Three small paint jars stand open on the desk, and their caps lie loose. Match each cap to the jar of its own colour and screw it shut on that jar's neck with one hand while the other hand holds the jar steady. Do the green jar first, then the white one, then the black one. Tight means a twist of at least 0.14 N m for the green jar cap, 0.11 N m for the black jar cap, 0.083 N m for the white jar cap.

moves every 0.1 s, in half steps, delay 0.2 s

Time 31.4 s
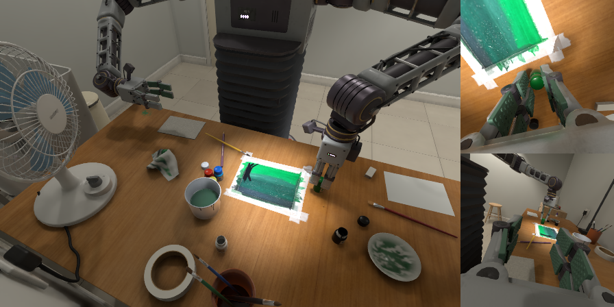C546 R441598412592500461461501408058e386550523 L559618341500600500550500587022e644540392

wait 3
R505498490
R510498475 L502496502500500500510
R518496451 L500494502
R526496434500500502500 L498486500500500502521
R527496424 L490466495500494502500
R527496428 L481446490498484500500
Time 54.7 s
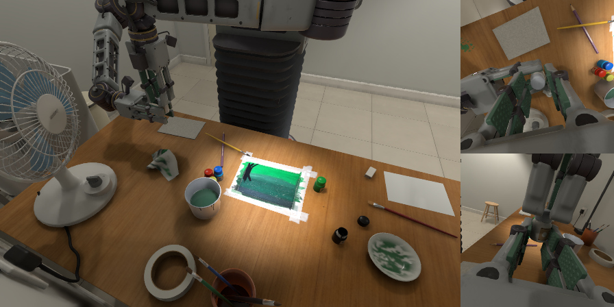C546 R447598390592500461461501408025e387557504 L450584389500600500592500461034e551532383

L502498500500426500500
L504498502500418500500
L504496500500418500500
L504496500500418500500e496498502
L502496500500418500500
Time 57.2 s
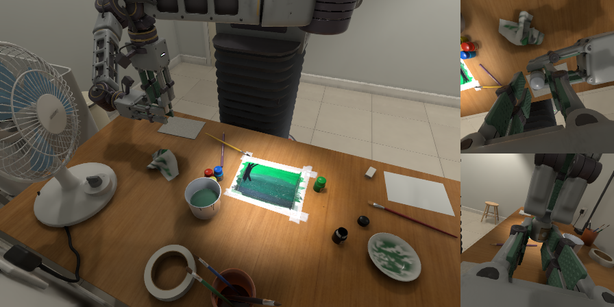C546 R447598390592500461461501408025e387557504 L450584389500600500406500535027e551529384

hold
hold
L504496500500522502500
L502496500500554502500
L502496500500576500500e494498503
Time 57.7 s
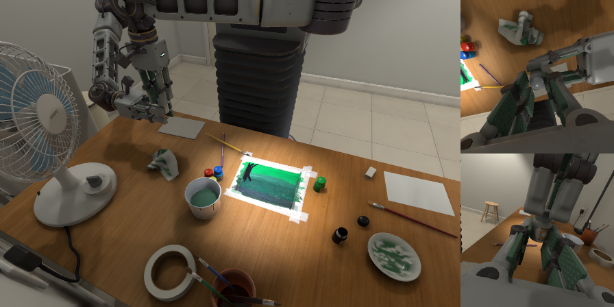C546 R447598390592500461461501408025e387557504 L450584389500600500409500540023e551530383

L502496502500582500500
L502496502500582502500
L502496502500582502500
L502496500502582502500e494502501
L502496502502584500500
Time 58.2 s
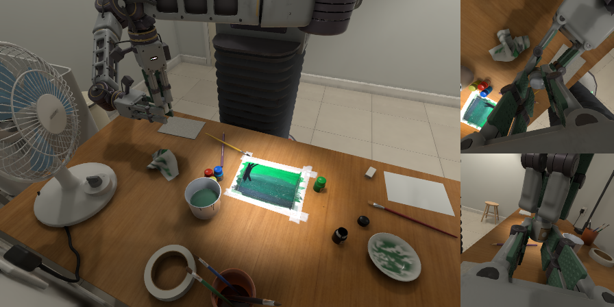C546 R447598390592501461461501408025e387557504 L450584389500600499465501594023e551530384

L502496502502584502500
L502496502502582502500
L502496502502576500500
L502496502502564500500e498502502
L502496504502544500500
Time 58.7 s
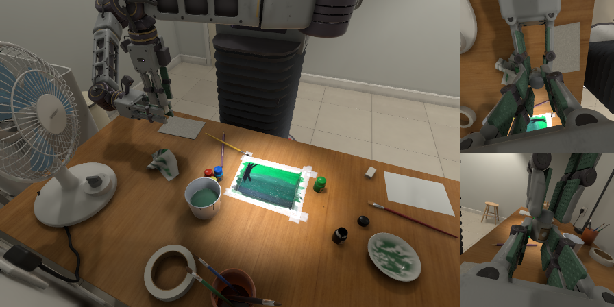C546 R447598390592500461461502408025e387557504 L450584389500600499531501595023e551531383

L504496502502522500500
hold
L502496502
hold
hold
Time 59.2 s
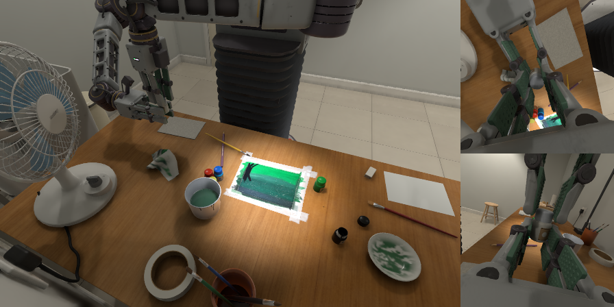C546 R447598390592500461461501408025e387557504 L450584389500600499549501587023e551531383

hold
R504498500498500502510
R504498500498500502505
L504496502502500500500
hold
R502496502500500500521 L508496499
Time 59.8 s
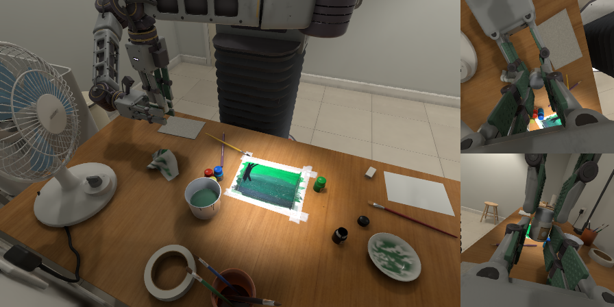C546 R447598390592500461461501408031e387557504 L450584389500600500550500587023e551531383

L516498495
R502496500500500500527 L529498487
L547498474
L560498457e552500479
L562502437e552498481
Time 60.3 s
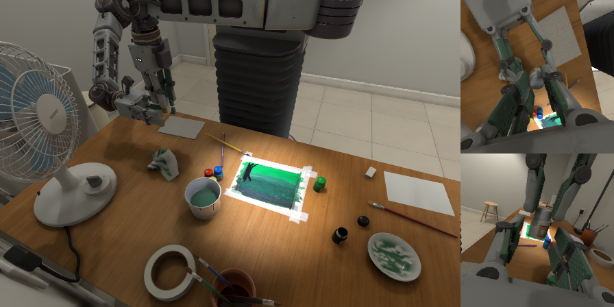C546 R447598390592500461461501408058e387557504 L454584387499600500550501587023e557531381

L560506417
L553510400
R502496502 L548510392
L548512390
L550512390500500500500
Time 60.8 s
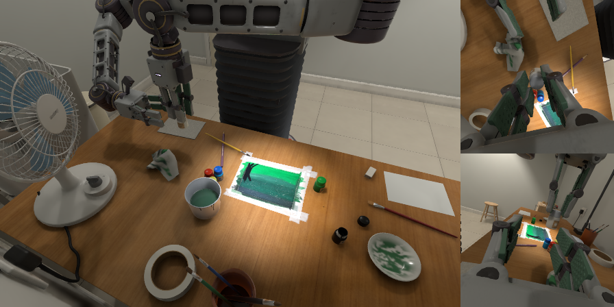C546 R447598389592500461461501408058e387557504 L469586366499600500550500587023e570533376

L550510390e514502497
L548510388
L548510388
L548512390
L546510394498500500500
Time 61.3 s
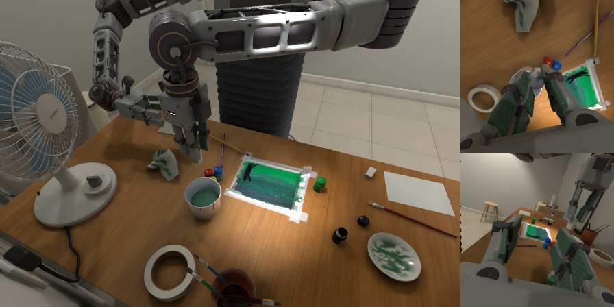C546 R447598390592500461461501408058e387557504 L481590336500600501550499587023e574534375

L543516401
L538530415
L532548431498500500500
L524568452
L515582469
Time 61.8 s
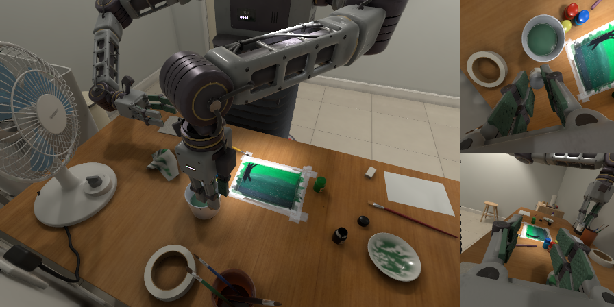C546 R447598390592500461461501408058e387557505 L493598308500600502550498587023e567538377

L509580485
L504566496
L502544504
L503524506
L503512506500500500500
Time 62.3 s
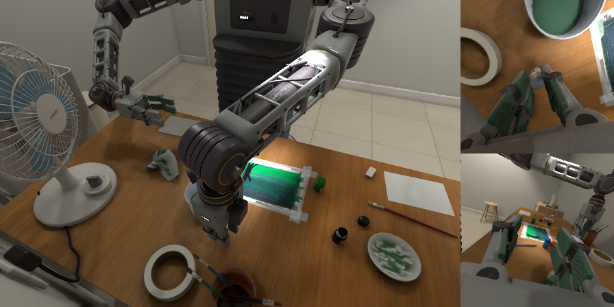C546 R447598390592500461461501408058e387557505 L495617303500600501550499587023e559547380

L504504504
hold
hold
hold
L504498504
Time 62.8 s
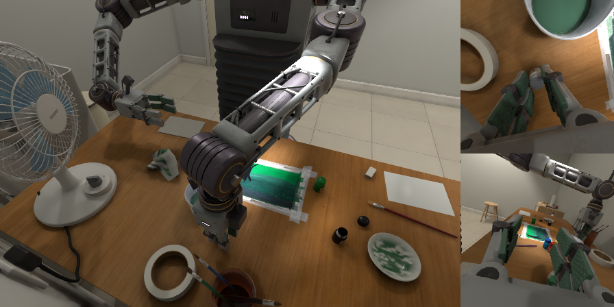C546 R447598390592500461461501408058e387557504 L495618303501600501550499587023e557548381

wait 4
L506496505
hold
hold
hold
R504496500
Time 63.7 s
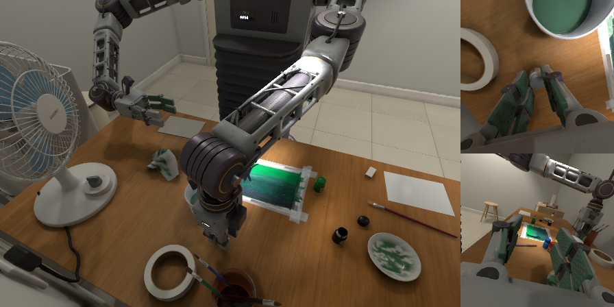C546 R447598390592500461461501408058e387557504 L495618303500600501550499587023e558548381

R515496493
R532496485 L503496506500500500510
R559498473 L503496506500500500509
R582498461 L505490507500498500519
R597496453500500502500e518520435 L512474505500490500500
R603496447e523520428 L518456504500478500512
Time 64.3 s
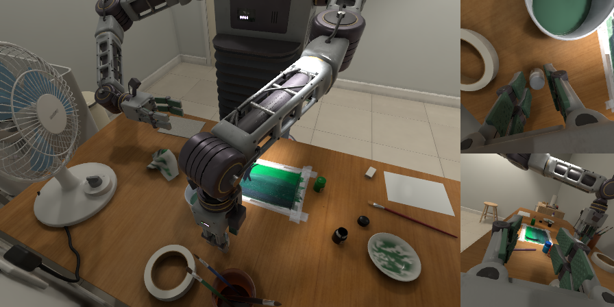C546 R461598382592500461461501408058e388560498 L495617303501600501548498588036e558548381

R601496449e527522428 L530444505498458500500
R597496453e530526430 L539444508500440500500
R588494456e532522435 L548450506500432500500
R582496459e534522439 L550462505500428500500
R578498461e536518439 L554472505500426500500
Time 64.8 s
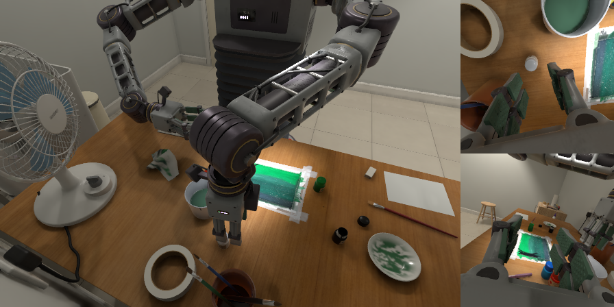C546 R486598369592500461461500408058e395566481 L504605304501600500504499600044e573542376

R580498459e538514437 L558482505502424500500
R580496459 L562488504502422500500
R584496457 L566494504500420500500
R584496455 L568496506500420500500
R586496456 L570498506500418500500e554502501
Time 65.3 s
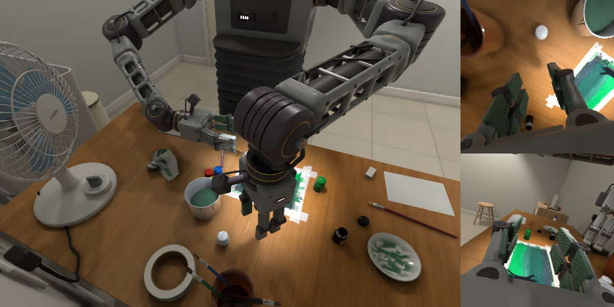C546 R507598357592500461461500408058e405570466 L520601304500600500437500578044e591542374

R586498458 L570498504502416500500e552500505
R584498457 L568496504502416500500e550498507
R582498457 L570498506500416498500
R578496459 L570498506500414498500
R572494462e569498452 L570496506500414500500
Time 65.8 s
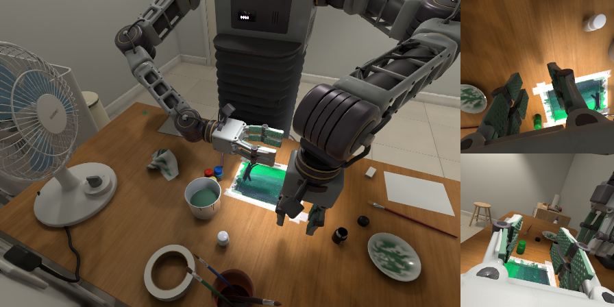C546 R528599346592501461461501408058e421574450 L537602305500600500402500519044e609542376

R557496473 L568504506502412500500
R538496481 L566512506502412500500
R519498490 L560524505500414498500
R506496497500500500500 L556532503500414498500
L546532504500424500500e523510510
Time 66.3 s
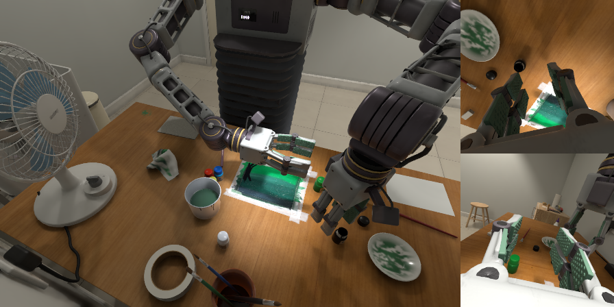C546 R542598339592501461461500408058e433574443 L555605306500600500418500443044e623544381

L532524505500446500500e515504507
L518512504500468500500
hold
L502498502500498500500
L500496502
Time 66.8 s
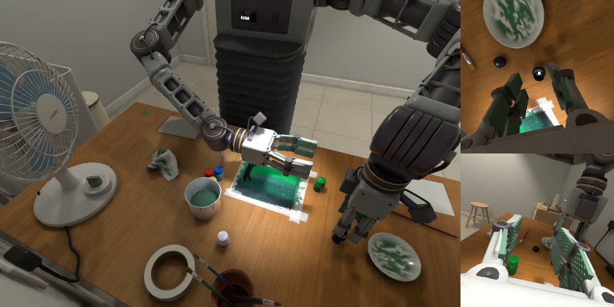C546 R542598339592501461461500408058e433574442 L562611306499600500450500413044e628545383

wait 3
R498496504 L495494506
hold
hold
R498496504 L498496502
hold
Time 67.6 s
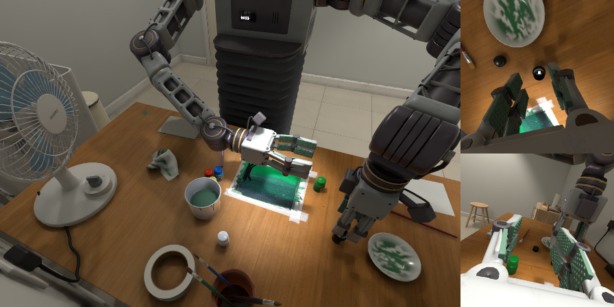C546 R542598339592501461461500408058e433574442 L562611306499600500450500413044e628545383

hold
L500502502
L498512500
R500496502 L496524500498500498500
L496530500
L498526502
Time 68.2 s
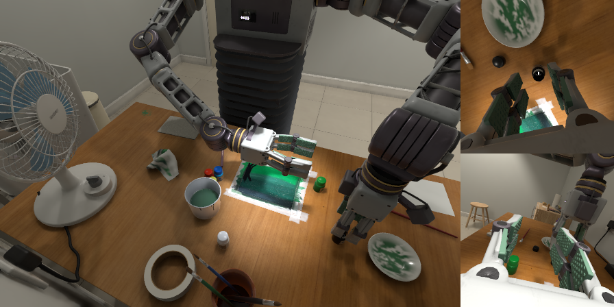C546 R542598339592501461461500408058e433574443 L561614306500600500450500413044e627546382

L500514502
L500502504
hold
L500496502500500500460
L500496502500500500460
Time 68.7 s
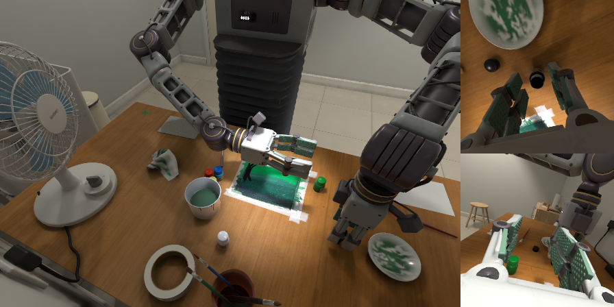C546 R542598339592501461461500408058e433574443 L561619306500600500450500413044e626548382

L498496502500500500460
L498496504500500500470
hold
hold
L500496502
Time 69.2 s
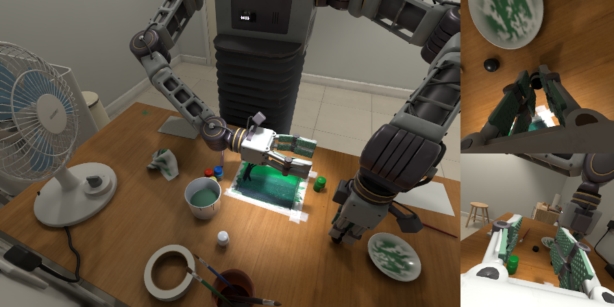C546 R542598339592501461461500408058e433574443 L561619306500600500450500413017e626548382

hold
L500496502
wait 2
L500486502
L500474504
L499450508
L497430516
L493418532e512474503
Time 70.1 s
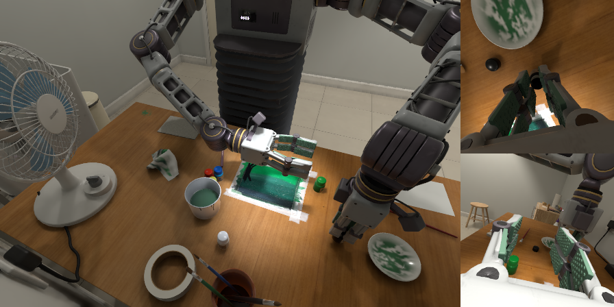C546 R542598339592501461461500408058e433574443 L561614306500600500450500413017e627546383

L489416549e523470510
L486418571
L482430587
L476438592
L472448586
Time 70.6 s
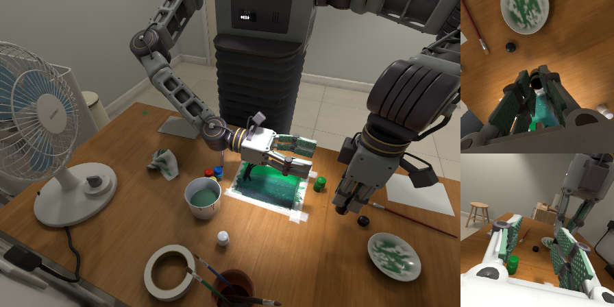C546 R542598339592501461461500408058e433574443 L559595318500600499450499413017e635540386

L464462569
L455474554502498500500
L448488539e473494484
L451494528
L464496517
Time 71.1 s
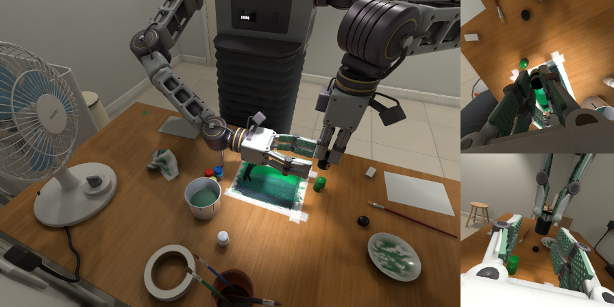C546 R542598339592501461461500408058e433574442 L549585336500600500451500413017e635538386

L477496512
hold
hold
hold
R496498502498500500489
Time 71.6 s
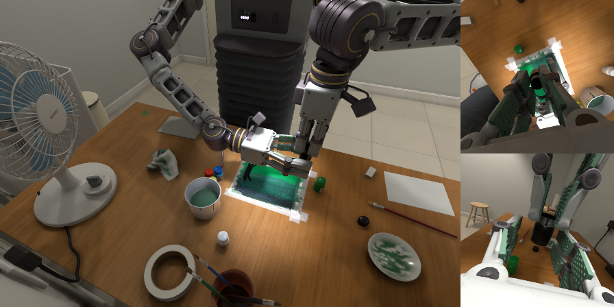C546 R542598339592501461461500408058e433574442 L543585339500600500451500413017e632538385

R492498501498500500478
R490498501500500500500
R490498499
hold
hold
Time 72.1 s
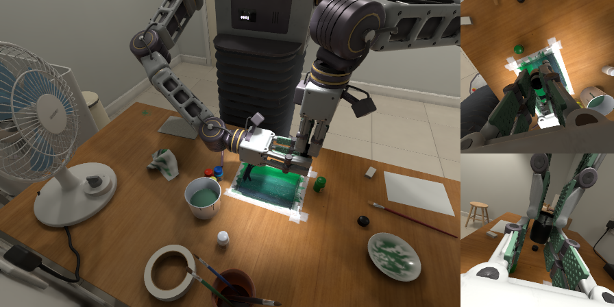C546 R540599339592501461461500408036e433574443 L543585339500600500451500413017e632538385

hold
R500496504500500500464
L498496504
hold
hold
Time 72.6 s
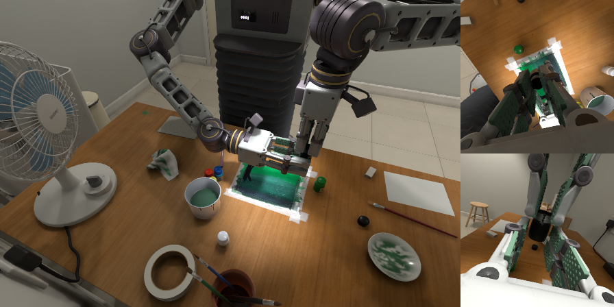C546 R540599339592501461461500408026e433574443 L543585339500600500451500413017e632538385

hold
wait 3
L500496504500500500525
hold
hold
hold
